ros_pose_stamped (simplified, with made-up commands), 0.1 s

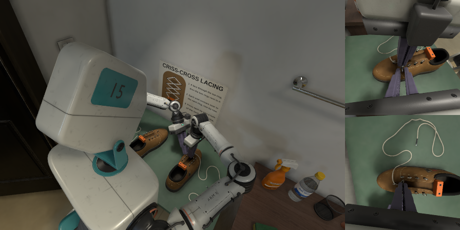R 488 -35 92, 0 -1 -100, -100 0 0, 4. L 489 0 85, -19 -64 -74, -97 0 25, 14. Base. Camera -52 -315 924, 56 46 -68, 70 -71 9
right_pose: {position: {x: 0.4876, y: -0.0353, z: 0.0924}, orientation: {x: 0.706, y: -0.708, z: 0.000, w: 0.003}}
right_gripper: {position: 0.0036}
left_pose: {position: {x: 0.4888, y: -0.0005, z: 0.0847}, orientation: {x: 0.690, y: -0.628, z: 0.157, w: 0.324}}
left_gripper: {position: 0.0136}
base: {forward: 0.0000, left: 0.0000, turn_left: 0.000}

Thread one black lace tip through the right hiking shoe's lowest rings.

right_pose: {position: {x: 0.4877, y: -0.0354, z: 0.0927}, orientation: {x: 0.706, y: -0.708, z: 0.001, w: 0.003}}
right_gripper: {position: 0.0002}
left_pose: {position: {x: 0.4889, y: -0.0004, z: 0.0846}, orientation: {x: 0.690, y: -0.628, z: 0.158, w: 0.324}}
left_gripper: {position: 0.0000}
base: {forward: 0.0000, left: 0.0000, turn_left: 0.001}
